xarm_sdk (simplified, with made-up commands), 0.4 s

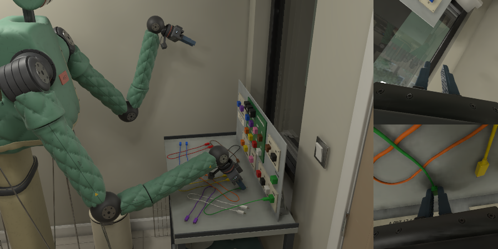R 868 -109 18, 54 7 -84, -14 99 0, 11. L 712 424 541, 88 2 -48, -20 92 -34, 24. Base. Camera 501 -1434 983, 8 90 -44, 99 -10 -2
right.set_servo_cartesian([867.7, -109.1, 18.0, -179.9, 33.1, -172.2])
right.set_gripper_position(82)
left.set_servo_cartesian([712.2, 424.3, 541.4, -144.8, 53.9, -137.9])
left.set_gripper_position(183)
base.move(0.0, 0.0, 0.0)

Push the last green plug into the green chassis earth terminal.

right.set_servo_cartesian([836.5, -105.4, 62.3, -179.9, 33.1, -172.2])
right.set_gripper_position(4)
left.set_servo_cartesian([712.1, 424.4, 541.4, -144.9, 53.8, -138.0])
